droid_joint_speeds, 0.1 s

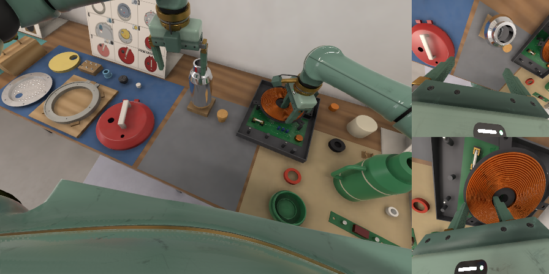R joints 71 32 -78 77 101 -100 -28, 535 -203 82, -1 1 -100, 98 21 0, 57. L joints 98 33 -91 94 127 -110 96, 499 151 251, 0 0 -100, 0 -100 0, 110. Torso joints 368. Base. Camera 120 12 586, 46 9 -88, 18 -98 0

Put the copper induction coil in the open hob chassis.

[-0.09, -0.06, 0.04, -0.32, -0.11, 0.16, -0.22, 0.57, 0.00, 0.00, 0.00, 0.00, 0.00, 0.00, 0.00, 0.00, 0.000, 0.000, 0.000, 0.00]
